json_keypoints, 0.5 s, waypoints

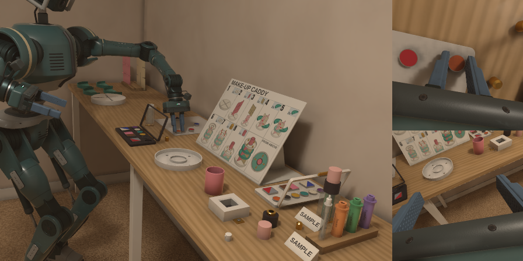R 385 -404 225, 83 44 -35, 47 -88 -1, 110. L 554 178 23, 24 -23 -94, -72 -70 -1, 26. Base. Camera 1028 -1266 509, -25 92 -31, 96 28 7
{"right": {"points": [286.1, -457.5, 266.4, 354.7, -346.9, 225.4, 415.8, -461.6, 224.2]}, "left": {"points": [525.8, 206.5, 135.9, 537.7, 162.6, 22.5, 570.4, 194.3, 22.9]}, "base": [0.0, 0.0, 0.000]}

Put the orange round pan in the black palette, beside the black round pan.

{"left": {"points": [528.1, 207.9, 156.6, 542.4, 165.9, 43.2, 571.1, 194.8, 43.5]}, "base": [0.0, 0.2, 0.000]}
